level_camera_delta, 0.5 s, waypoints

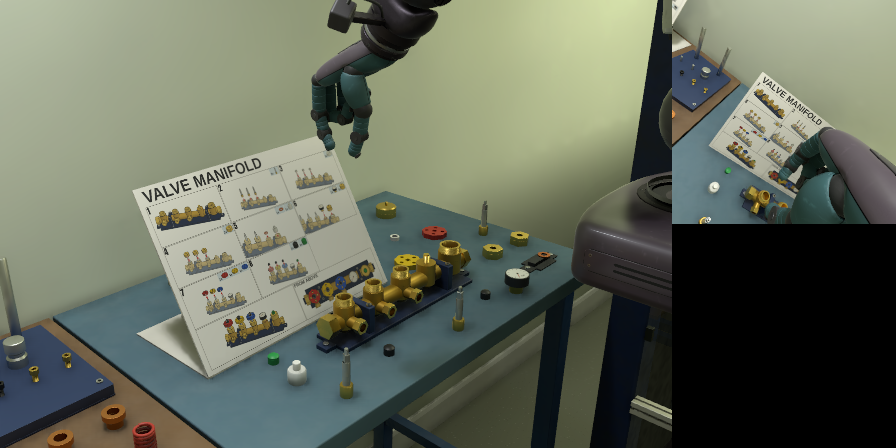R 4 256 879, 0 100 0, -71 0 70, 15, tips 15 26 124, 15 68 125, 6 43 74, -10 40 66, -21 39 60. Base. Camera 632, 0 38 92, 100 1 0

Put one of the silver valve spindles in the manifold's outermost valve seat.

R500631499500500500501t500500500i500500500m500500500r500500499l500500500
